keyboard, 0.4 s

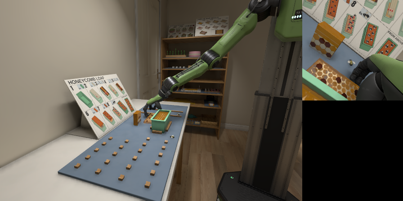R 10 306 825, 1 100 4, -95 0 30, 61, tips 15 9 124, 23 86 125, 6 85 125, -10 40 66. Base. Camera 330, 0 25 97, 100 1 0

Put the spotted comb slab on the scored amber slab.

> x7 thumb 0 -3 0 index 0 -6 0 middle 0 -2 0
